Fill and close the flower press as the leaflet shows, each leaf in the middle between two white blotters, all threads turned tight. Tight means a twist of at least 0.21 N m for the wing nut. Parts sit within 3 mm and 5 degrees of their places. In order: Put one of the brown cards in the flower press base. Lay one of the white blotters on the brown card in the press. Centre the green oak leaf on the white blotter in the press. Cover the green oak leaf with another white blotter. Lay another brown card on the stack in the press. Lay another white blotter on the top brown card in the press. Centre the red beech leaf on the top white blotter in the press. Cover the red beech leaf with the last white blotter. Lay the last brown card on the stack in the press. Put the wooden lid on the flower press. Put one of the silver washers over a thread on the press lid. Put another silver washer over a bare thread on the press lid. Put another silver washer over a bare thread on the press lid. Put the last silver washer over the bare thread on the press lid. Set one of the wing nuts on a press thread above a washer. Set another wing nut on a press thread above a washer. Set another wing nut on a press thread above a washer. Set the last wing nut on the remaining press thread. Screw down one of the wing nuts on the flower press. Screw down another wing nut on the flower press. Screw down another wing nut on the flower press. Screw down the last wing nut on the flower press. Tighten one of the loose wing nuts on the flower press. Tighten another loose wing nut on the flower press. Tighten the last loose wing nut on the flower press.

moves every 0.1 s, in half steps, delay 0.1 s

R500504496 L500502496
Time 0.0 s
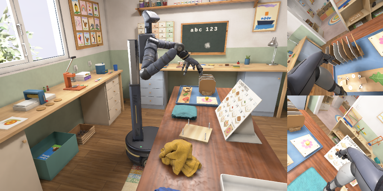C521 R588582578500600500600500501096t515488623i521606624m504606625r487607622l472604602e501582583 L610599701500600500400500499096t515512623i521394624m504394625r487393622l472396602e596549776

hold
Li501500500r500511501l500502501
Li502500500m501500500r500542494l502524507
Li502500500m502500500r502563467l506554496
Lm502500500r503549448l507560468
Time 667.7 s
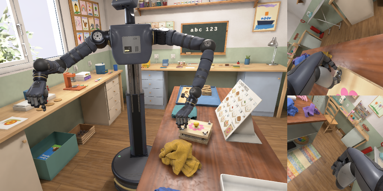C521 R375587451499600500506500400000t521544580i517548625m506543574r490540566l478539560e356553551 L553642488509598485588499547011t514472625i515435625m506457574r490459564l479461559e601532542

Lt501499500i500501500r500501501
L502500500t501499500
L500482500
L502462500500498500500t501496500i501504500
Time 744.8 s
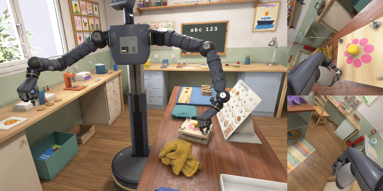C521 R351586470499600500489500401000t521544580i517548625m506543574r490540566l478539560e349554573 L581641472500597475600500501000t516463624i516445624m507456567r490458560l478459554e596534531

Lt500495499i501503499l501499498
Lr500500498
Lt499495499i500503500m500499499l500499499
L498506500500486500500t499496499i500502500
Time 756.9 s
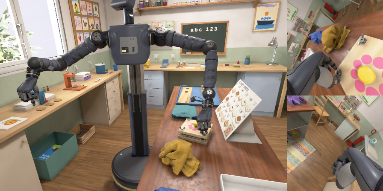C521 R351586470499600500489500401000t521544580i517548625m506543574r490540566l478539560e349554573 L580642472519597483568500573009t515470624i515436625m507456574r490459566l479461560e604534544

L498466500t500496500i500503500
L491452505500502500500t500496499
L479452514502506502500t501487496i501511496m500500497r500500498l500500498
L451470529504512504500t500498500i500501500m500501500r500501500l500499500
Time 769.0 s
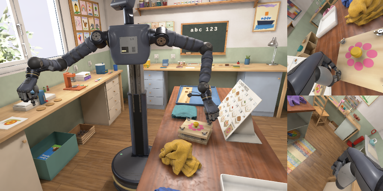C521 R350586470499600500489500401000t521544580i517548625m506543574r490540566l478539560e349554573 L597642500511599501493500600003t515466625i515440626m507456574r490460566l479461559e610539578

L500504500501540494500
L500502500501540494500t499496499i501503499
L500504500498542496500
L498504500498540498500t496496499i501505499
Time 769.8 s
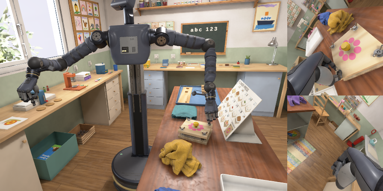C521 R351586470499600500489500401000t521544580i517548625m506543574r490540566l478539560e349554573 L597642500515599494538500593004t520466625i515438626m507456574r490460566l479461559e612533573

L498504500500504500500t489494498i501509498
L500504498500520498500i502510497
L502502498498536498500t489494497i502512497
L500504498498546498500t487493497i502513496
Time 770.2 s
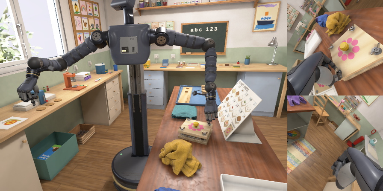C521 R351586470499600500489500401000t521544580i517548625m506543574r490540566l478539560e349554573 L597642500516598493546499589005t521466625i515437627m507456574r490460566l479461559e612532572

L500504500498546498500t485493497i503514496
L506502499498530498500t486492497i503516495
Li500500501
Lt497498499i499493503
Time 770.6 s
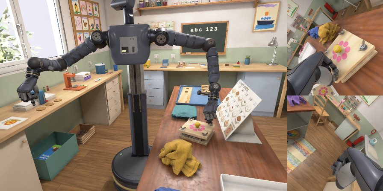C521 R350587470499600500489500401000t521544580i517548625m506543574r490540566l478539560e349554573 L597642500514598488567500574000t509461623i518450623m507456574r490460566l479461559e611532569

Lt498499499i498493502
L503500494500498500500t500503500i499493501
L502500496500490500500t501508500i499492500
L500500498500480500500t501509500
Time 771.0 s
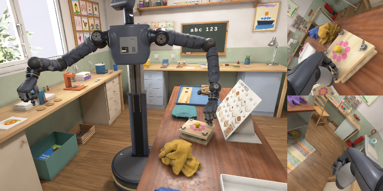C521 R351586470499600500489500401000t521544580i517548625m506543574r490540566l478539560e349554573 L597642500514598488566500575000t510462623i516441625m507456574r490460566l479461559e611532569

L498502500500478500500t501509501
L498504502500482500500t503505501
Lt504501501
L500500500
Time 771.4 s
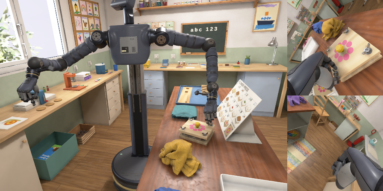C521 R351586470499600500489500401000t521544580i517548625m506543574r490540566l478539560e349554573 L597642500515598490555500583010t512471624i515436625m507456574r490460566l479461559e612532570

L500484498
L500470498500498500500t501496500i500504500
L500470500500494500500i500504499
L498480500502490502500t502488497i502512496m500500498r500500498l500500498
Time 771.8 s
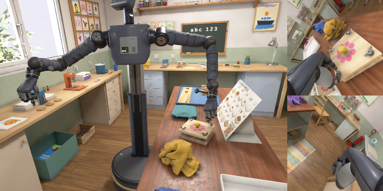C521 R351587470499600500489500401000t521544580i517548625m506543574r490540566l478539560e349554573 L597638500516598490554500584007t515469624i515438625m507456574r490460566l479461559e612528571

L498492498502486502500t500499500i500502500m499500500r499500500l499500500
L500500496500484500500t501493498i501507498m500500499r500500499l500500499
L500504498500490500500t499504502i499495502m500500501r500500501l500500501
Lt500498500i500501500m500501500
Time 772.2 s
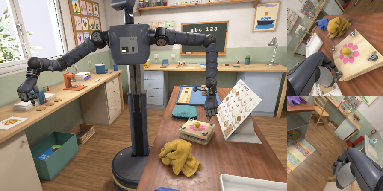C521 R351587470499600500489500401000t521544580i517548625m506543574r490540566l478539560e349554573 L597635500516598492546500589000t516462623i517446623m506456573r490460565l479461558e613526572

Lt499505501i499494502m500500501r500500501
hold
L502504496500496500500
L509508487502470502500i500499500
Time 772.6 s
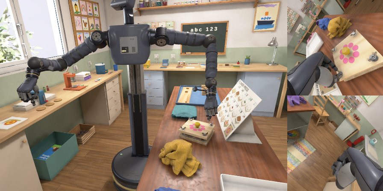C521 R351587470499600500489500401000t521544580i517548625m506543574r490540566l478539560e349554573 L597635500516598492545500589003t515466624i516440625m506456574r490460566l479461559e613526572

L516510477501444506500
L514508481501428508500
L507506493501428508500
L502512498499454506500e492534521
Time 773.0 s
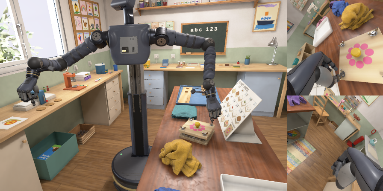C521 R351587470499600500489500401000t521544580i517548625m506543574r490540566l478539560e349554573 L599636497512599500505500600004t515467624i516440625m506456574r490460566l479461559e612532575

L500520500e493524507
L500528498500498500500e494524503
L500532500
L500520500
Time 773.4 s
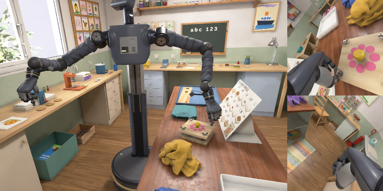C521 R351587470499600500489500401000t521544580i517548625m506543574r490540566l478539560e349554573 L599641497510599501491500600004t515467624i516440625m506456574r490460566l479461559e610539578

L500508500500504498500t500498500i500502500
L500502500500518496500t501495499i501505499
L500502500498532496500t501494498i501506498m500500498r500500498l500500498
L500502500499540494500t500493498i501508498m500500497r500500497
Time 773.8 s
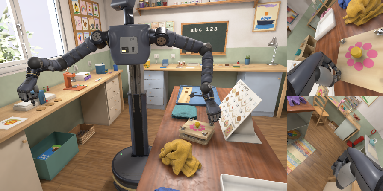C521 R350586470499600500489500401000t521544580i517548625m506543574r490540566l478539560e349554573 L599642497512599500500500600002t516466624i516441625m506456574r490460566l479461559e610540577

L500504500501542494500t500492498i501508497m500500497r500500497l501500497
L500504500500542496500t499491498i501509497m500500497r500500497
L498504500498540498500t498490497i502511496m500500497r500500497l501499498
L498504500498540498500t498494498i501506498m500500497r500499498l500499498
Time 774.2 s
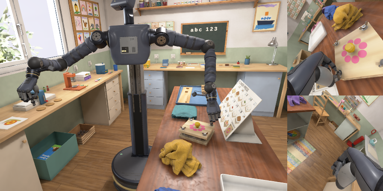C521 R351586470499600500489500401000t521544580i517548625m506543574r490540566l478539560e349554573 L600642497516599496530500595001t519465624i516441625m507456570r490460562l479461556e611535573

L498504502498540498500
L496504502498526500500
L496504502500510500500t494495499
hold
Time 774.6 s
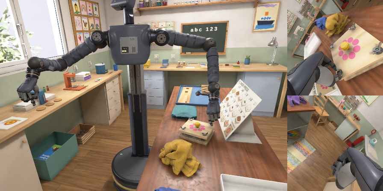C521 R351587470499600500489500401000t521544580i517548625m506543574r490540566l478539560e349554573 L600642497516598491549500587002t523465624i515440625m507456568r490459560l479460554e612531568

Ll500500501
L494506499500504502500m500500501r500500501
L494506499498518500500
L496504500498530500500
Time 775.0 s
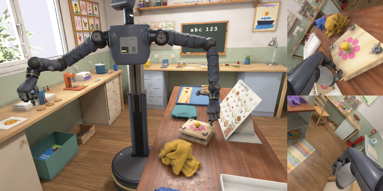C521 R351586470499600500489500401000t521544580i517548625m506543574r490540566l478539560e349554573 L600642497516598491551500586002t523465624i515439625m507456569r490459561l478460555e612531567

L496504502500536500500
L496506502500536500500
L496506502500526500500t490493498i502510497m500500499r499500499l500500499
Lt489492498i502512497m500500498r499499498
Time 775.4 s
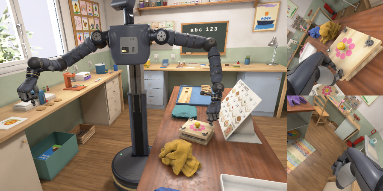C521 R351587470499600500489500401000t521544580i517548625m506543574r490540566l478539560e349554573 L600642496514598487569500572002t528464623i515438626m507456569r490459561l478460555e611531564

L494506503t488492498i502513496m500500497l500500498
Lt488491497i502514495r500499498l501499498
L494506503500500502500t489490497i503516495m500500497r500499498
L494506503500488502500i502515495r500499498l500499498
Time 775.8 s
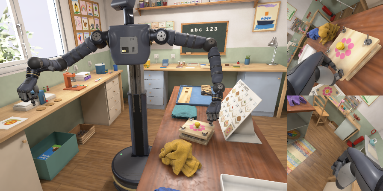C521 R351586470499600500489500401000t521544580i517548625m506543574r490540566l478539560e349554573 L601642496514598487570499571001t528463623i515438626m507456566r490458559l478459553e611531564

L492504503500476502500m500499498r500499498
L492504501500466502500t489490497
L492504501502462502500
L494504501502460504500t492491497i502512496
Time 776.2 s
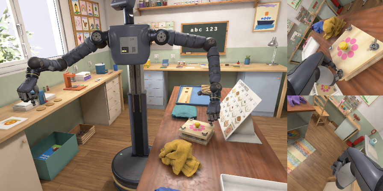C521 R351586470499600500489500401000t521544580i517548625m506543574r490540566l478539560e349554573 L600642497515598490554500584002t525464624i515440625m507455564r490457557l478458551e611530566

L494504499502456504500t493496499i501507498m500501503r500501502l501501502
L496506500502454504500t493503500i500499500m499501504r500504505l500501503
L496504500500452504500t494506500i499496500m499501506r500502505l500502504
L498504500499452506500t495506500i499495500l500501503
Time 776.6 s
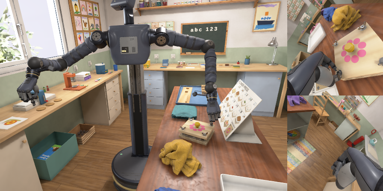C521 R351586470499600500489500401000t521544580i517548625m506543574r490540566l478539560e349554573 L599642497514599497525500597004t518466624i516440625m506456567r490460560l478460554e611535572

L502504500502460504500m500500502r500500502
L502502498500474502500m500500502r500500502l501500502
L500502498500486502500t500500501m500500502r500500502
L500500500m500500502r500500502l500500502
